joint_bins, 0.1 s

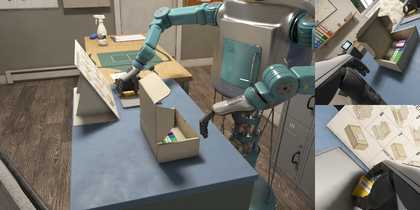R joints 76 72 -101 109 31 -50 80, 475 -392 868, 0 0 -100, 96 -27 0, 53, tips 15 10 125, 21 77 125, 4 78 125. L joints 71 67 -70 100 90 -45 -13, 530 288 1003, 10 -9 -99, -75 65 -14, 61, tips 15 -9 124, 21 -85 125, 4 -85 125. Torso joints 340. Base. Camera 1042 739 1430, -49 -75 -45, -83 55 0

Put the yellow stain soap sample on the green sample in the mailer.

129 129 129 130 130 127 126 101 128 128 128 128 128 128 128 128 128 128 128 128 128 128 128 128 164 128 128 128 128 128 128 128 128 128 128 128 128 128
